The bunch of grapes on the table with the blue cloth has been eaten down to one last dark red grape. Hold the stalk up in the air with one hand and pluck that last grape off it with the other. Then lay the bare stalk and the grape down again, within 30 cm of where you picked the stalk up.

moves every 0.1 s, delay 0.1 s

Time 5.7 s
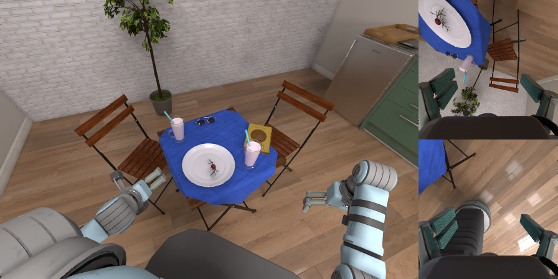C547 R592649305500600500591500458120e568610253 L443641327491569571418535455120e404608247

hold
R500503500 L500503500
R500510500e500509500 L500510500e500509500
R500518500e500518500 L500518500e500518500
R500524500e500524500 L500524499e501524499
R500525500e500523499 L500525500e502524498
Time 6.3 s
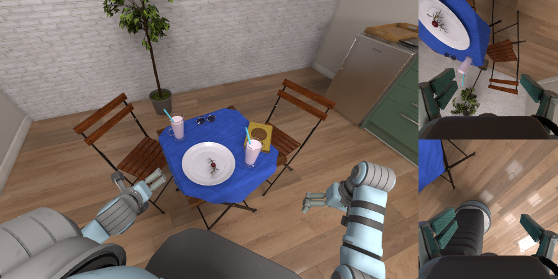C547 R592650305500600500591500458120e568611253 L443642327491570571418535455120e404609246

R500522500e500522500 L500522500e501522499
R500518500e500521501 L500518500e498520502
R500510500e501517502 L500511499e496516505
L500503500
R500500500
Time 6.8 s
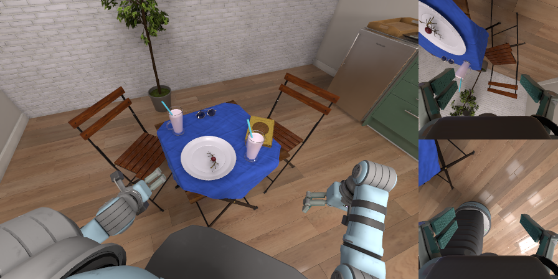C547 R592648305500600500591500458120e568610253 L443640327491570571418535455120e403608247

hold
hold
hold
L502503502500497497500
L505505505499494495497
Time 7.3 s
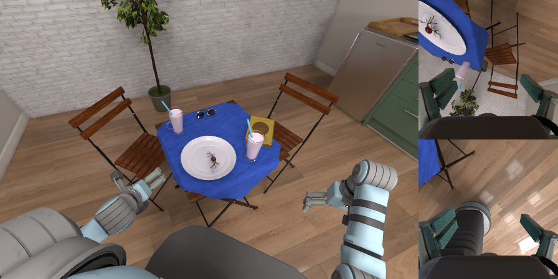C547 R592649305500600500591500458120e568610253 L444641327491570571419536454120e404609247

L507507508498491492500
L509509510498489490496
L511510512498487488500
L512510512498487487500
L511510512497487487500
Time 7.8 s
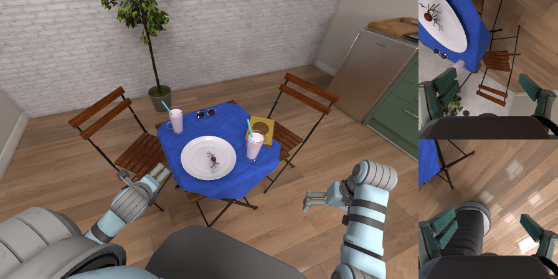C547 R592649305500600500591500458120e568610253 L448646333490574567439548437116e416617251

L511511511497486487496
L512510511498487488500
L514510512498487487500
L515509512497487487500
L515509511497487487496
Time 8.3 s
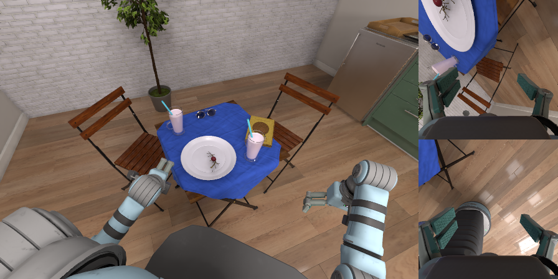C547 R592649305500600500591500458120e568610253 L455651340492579560469555423112e427623257

L515509511497487487500
L516509511497487487500
L516508511497487487500
L517508511497487487496
L518507512497487487500
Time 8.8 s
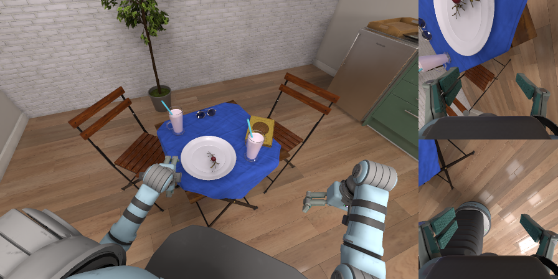C547 R592649305500600500591500458120e568610253 L464656346497584554503554416104e437625265

L519507511497488487500
L520506511497487487500
L520506511497487487496
L520506511497488487500
L521505511496488487500
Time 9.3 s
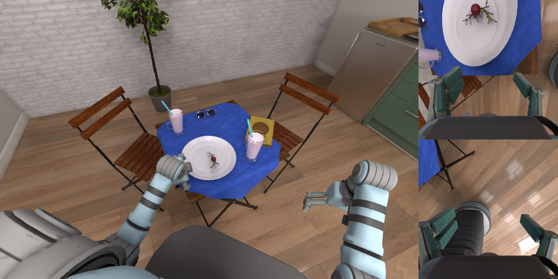C547 R592649305500600500591500458120e568610253 L475660352505587549536544417100e446625272

L522505510496488487500
L522504510496488487496
L523504510496488486500
L524503510496487487500
L525502510496487487500
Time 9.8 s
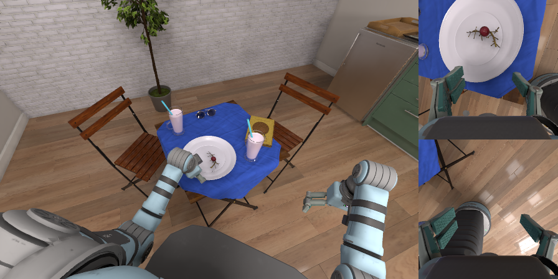C547 R592649305500600500591500458120e568610253 L487663358515589544563525427096e454623279

L524502509496488487497
L521502508496490488500
L518501507497492490500
L512501505498494493500
L507500503499496496500
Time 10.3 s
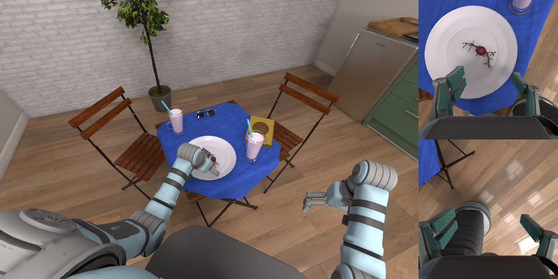C547 R592649305500600500591500458120e568610253 L498664362525588541578507438093e459621284

L503500501499498498500
L501500500
hold
L500500500
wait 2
L499506502501501498460
L499513505502501497460
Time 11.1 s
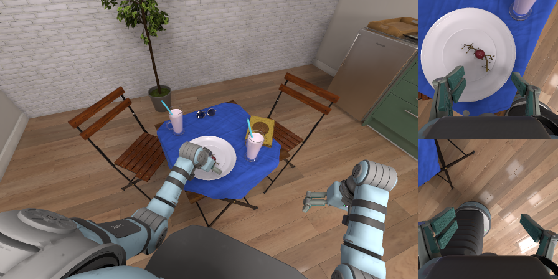C547 R592649305500600500591500458120e568610253 L499664363526587541579505439093e459620284

L501516506502500497460
L503515506501500498460
L504511506500500499460
L503508504500500500475
L501504502
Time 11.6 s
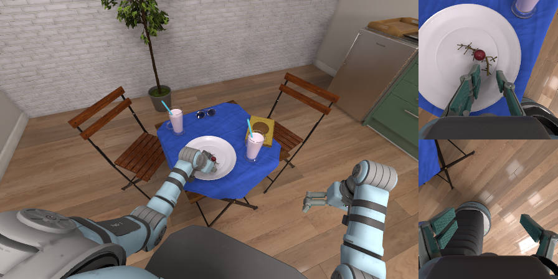C547 R592649305500600500591500458120e568610253 L500672366529586542579503439017e460619287

hold
L500500500
L500500500500500500492
hold
hold
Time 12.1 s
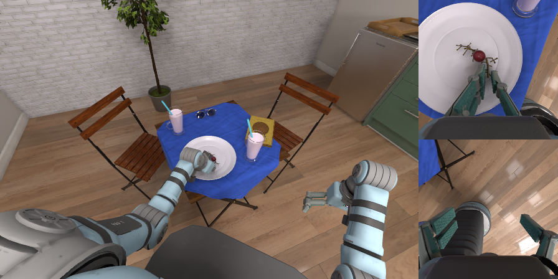C547 R592649305500600500591500458120e568610253 L500673367529586542579503439003e460619287

hold
hold
hold
R497498502501497501497 L499489499
R494496505503493501491 L499477497
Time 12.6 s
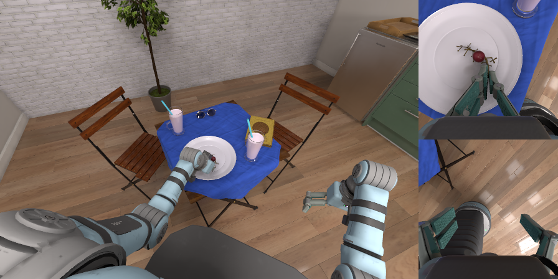C547 R591649305499600501592501460119e568610253 L500671366529586542579503439002e460619286

R491495507504489502500 L499466496500501500500
R489494508505486503494 L500459495501504500500
R487493510506484503500 L505456493501509500500
R486493511506483503493 L510459492502514501500
R486493511506483503500 L513462492502517501500
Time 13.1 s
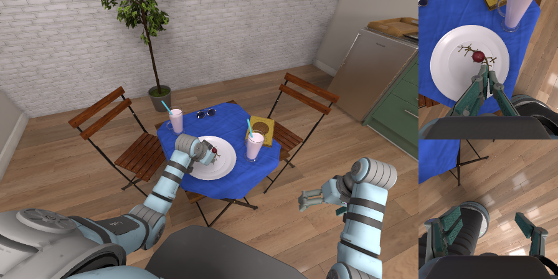C547 R585645310494599509599508486099e566610254 L501650363533585541571506430002e459619287

R487492511506484503493 L514467491502518501500
R486492512506483504500 L515470491502519501500
R486493511506483504494 L515473491502519501500
R486493510506483503500 L514477491502519500500
R486492511507483503493 L514479491502519500500
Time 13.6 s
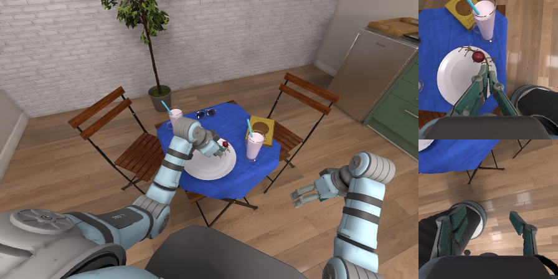C547 R578641316484597516597513519086e565609256 L509635358544584532544510411002e461616293

R487492511506484504500 L514483491502518501500
R486492511506484504493 L514485490503519501500
R486492511506483504500 L514488490503519500500
R486492511506483503494 L514491491502518500500
R486492510507483503500 L514494491502518500500
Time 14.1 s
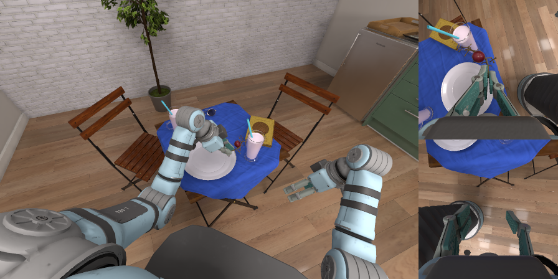C547 R570637322472594519585515550067e564606260 L516627354551584520512516402002e465613297

R487493510507484504493 L513497491502518501500
R486492511506483504500 L513500490503519501500
R486492510506483503494 L513502490503518500500
R486492510507483503500 L513506490502518500500
R486492510506484504493 L513508491502517501500
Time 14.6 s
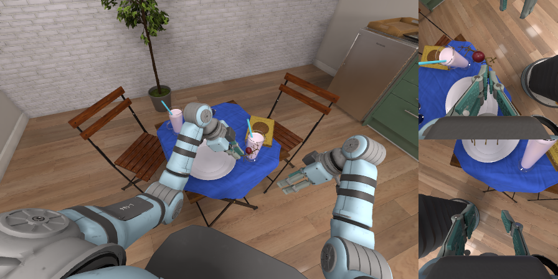C547 R562633328460590519564512575055e564602264 L523628348554584505478520404002e470610298

R487492511506484504500 L513511491503517501500
R487492511507483503494 L513514490503518500500
R487492510507483503500 L512517491503518500500
R487492509506484503496 L512518491503517501500
R488493509505486503500 L510516492502514501500
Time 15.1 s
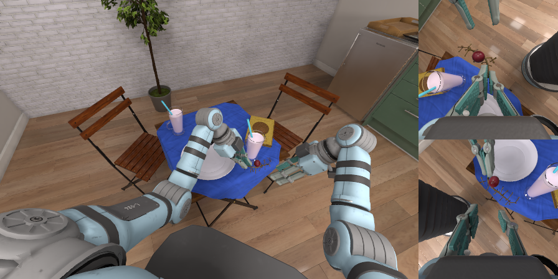C547 R555629333449585515537506593038e565594270 L530636343553585491448524418002e476609297

R490494507504489502500 L508513494502511500500
R494496505503493501500 L506509495502508500500
R496498503502496501500 L503506497501505500500
R498499501502498501500 L501502499501503500500
R499499501501499500497 L501501499
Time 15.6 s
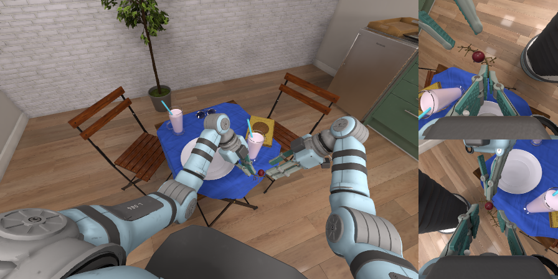C547 R552627336445583512525502597038e565590273 L533641341551585486437525427002e478608297

R500499500500499500497
L500500500
hold
hold
hold
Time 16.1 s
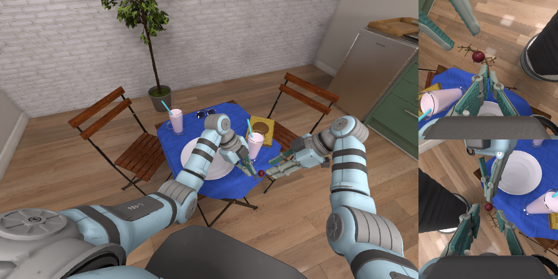C547 R552627336445583511524502597035e565589273 L533641341551585486437526427002e478608297

hold
R496508500
R492515501500500500496
R489519502
R489520502
R491516502
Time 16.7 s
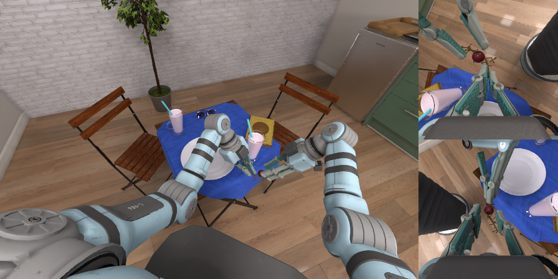C547 R548635337445583511524503597031e563590273 L533641341551585486437526427002e478608297

R493511501
R496505500
hold
R500500500
R500500500500500500488
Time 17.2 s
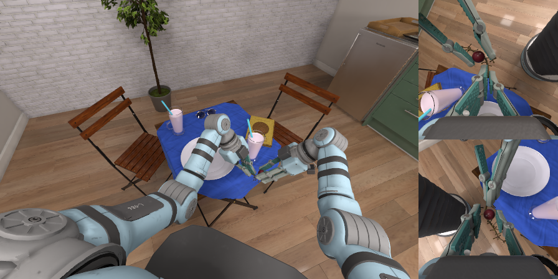C547 R546638337445583511524503597031e561591272 L533641341551585486437526427002e478608297

hold
hold
hold
hold
hold
R500499498
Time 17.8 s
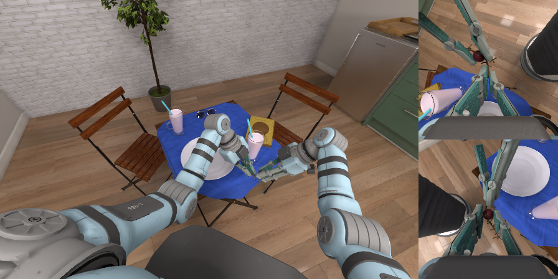C547 R546638337445583511524503597021e561591273 L533641341551585486437526427002e478608297

R500498497
R500498496
R501497495
R501494495
R502490495
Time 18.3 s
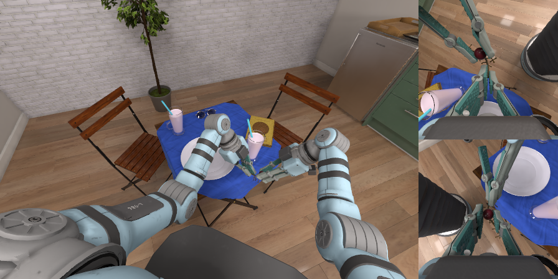C547 R546636335445583512524502597021e561594271 L533641341551585486437526427002e478608297

R502487494500500500500
R503485493
R502488494
R501492496
R500495498
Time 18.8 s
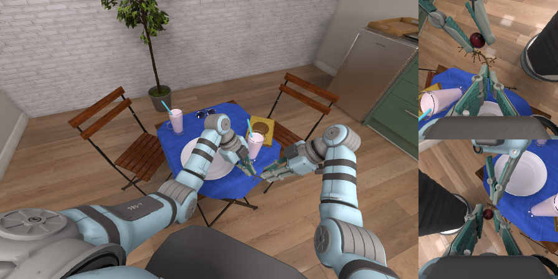C547 R548630332445583512524502597021e561596270 L533641341551585486437526427002e478608297

R500497499
hold
hold
hold
L497501502499496500500
L494502504498492500500
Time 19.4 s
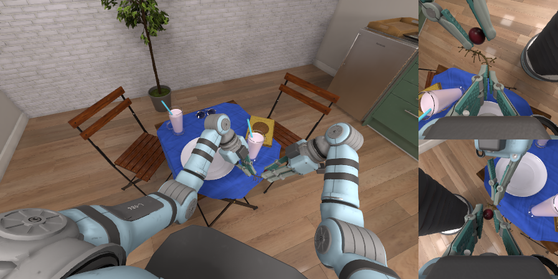C547 R548629332445583511524502597021e561596270 L533641342551585487439525425002e478608297

L491503506498489500500
L489504507498485499500
L488505508498483499500
L487506509497482499500
L487506509497482499500
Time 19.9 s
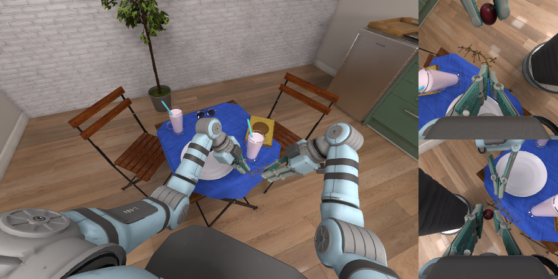C547 R548629332445583511524502597021e561596270 L527644346554584498462522410002e472612295

L487505509498482499500
R500501500502498500500 L487505509498482500500
R499502501505496499500 L487505509497482500500
R499503502508494498500 L487505509497482499500
R499504502510492498500 L486506509497482499500
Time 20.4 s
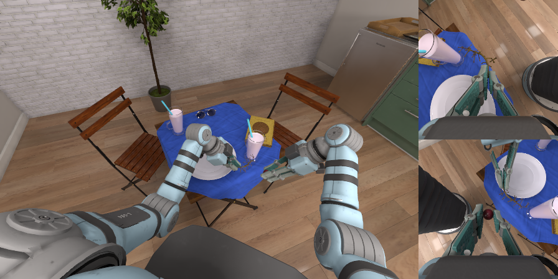C547 R547630332445583514519496598021e560597269 L520647351554584512494517402002e465616291

R498504503511490498500 L486506510498482499500
R498505503513489498500 L486506509498482500500
R498506503514488498500 L487505509498482500500
R498506503514488498500 L487505509497482499500
R498505504514488498500 L486505509497482499500
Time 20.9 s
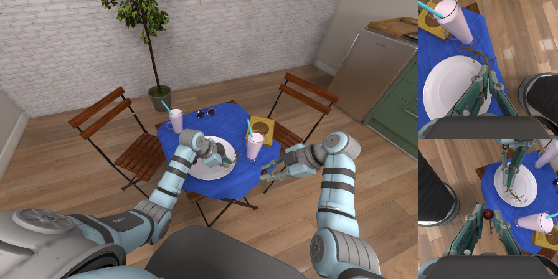C547 R546633334445580522498472596021e559601266 L513650356549584525527512405002e461618289

R498506503514488497500 L486505509498482499500
R498506503514488497500 L486506509498482500500
R498505504514488498500 L486506509497482500500
R498506503514488498500 L487505509497481499500
R499506503514488498500 L487505509498481499500
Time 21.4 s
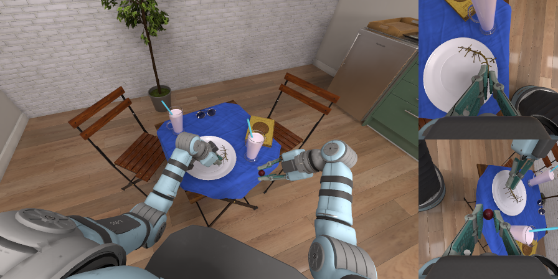C547 R545636336442576529475449583021e559604263 L505653361540585536558507419002e459619287

R499505503514488497500 L486506509498482500500
R498505503514489497500 L487507508498484500500
R497506503515488498500 L490513507498486500500
R498505503514488498500 L494521506499490500500
R498505503513489498500 L498525505499495500500
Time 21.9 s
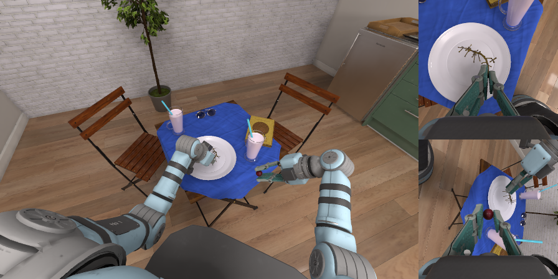C547 R544639338438570535456432559021e560606261 L499659365530586542578503437002e459620287

R498505503512490498500 L500527503500498500500
R499504503510492498500 L501525502
R499503502508493498500 L502521501
R499502501506495499500 L502514500
R500501500504497500500 L501509499500500500511
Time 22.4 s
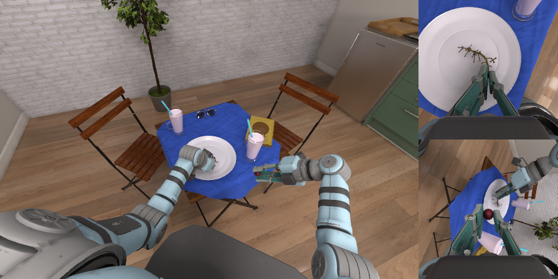C547 R543641339435566538447425539021e560606261 L500671367529586542579503439002e460619287

L500504499
hold
hold
hold
hold
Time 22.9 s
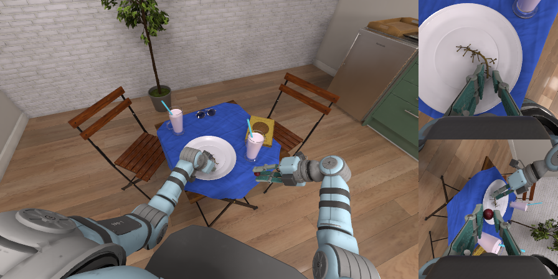C547 R543641339434565538446424537021e561606261 L500672367529586542579503439017e460619287

L497490495
L494480490500501500504
L495475487500504500500
L499475487500507500504
L507479490499512499500
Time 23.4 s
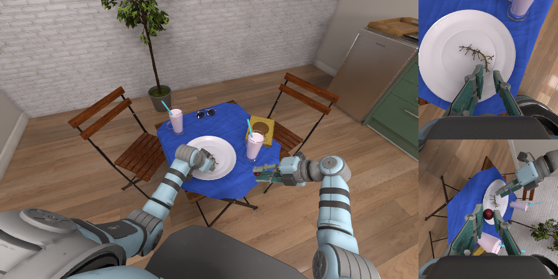C547 R543641339434565538446424537021e561606261 L498662362531586541576504435022e456621283

L514484492499516498500
L517486494499518498500
L517486493499519498500
L517486492499520498500
L518485492499520497503
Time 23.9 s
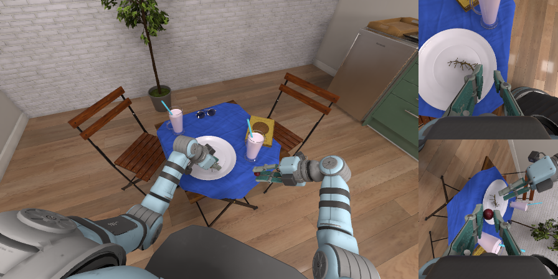C547 R543641339434565538446424537021e561606261 L506655358545585528552501415022e457619288

L517485492498520497500
L517485493499520498505
L517486493499519498500
L517486492499519498500
L517485492499519497500
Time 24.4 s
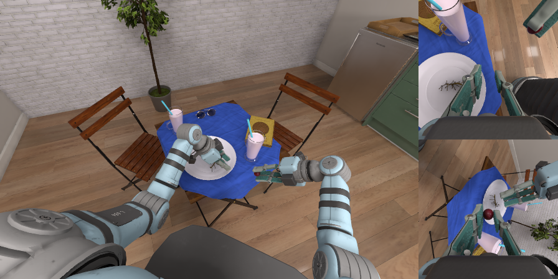C547 R543641339434565538446424537021e561606261 L515647354554583509519498402027e461614295

L517485492499519497500
L516485492499519498500
L516485492499519498504
L516485493499519498500
L516486493499518498504
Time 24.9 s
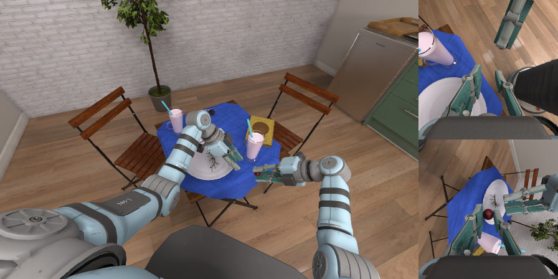C547 R543641339434565538446424537021e561606261 L524639350557581487483496402031e469606303

L516486492499518498500
L516485492499518498500
L515486493500517498500
L514490493500516498500
L515501492500511499500
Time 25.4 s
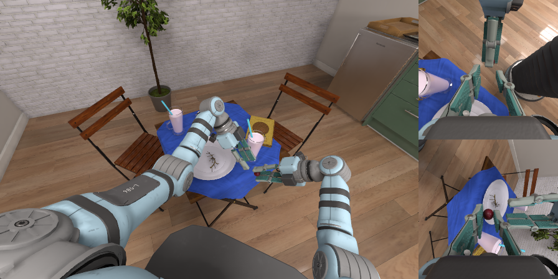C547 R543641339434565538446424537021e561606261 L533633346553579468452496412032e478595310

L516511490500506500500
L513515491
L510513493
L507511496
L505508497
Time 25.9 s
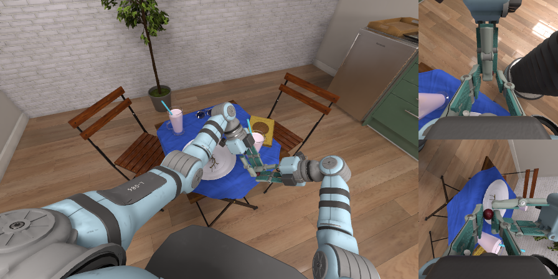C547 R543641339434565538446424537021e561606261 L539639342551579464447496415032e482593309

L503504498
hold
hold
L499500500500500500488
hold
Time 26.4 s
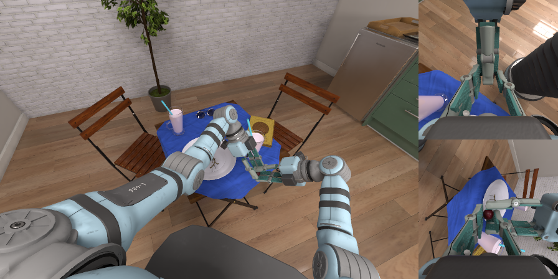C547 R543641339434565538446424537021e561606261 L540640341551579465447496415029e483594308

hold
hold
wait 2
R499500500500499500512
hold
hold
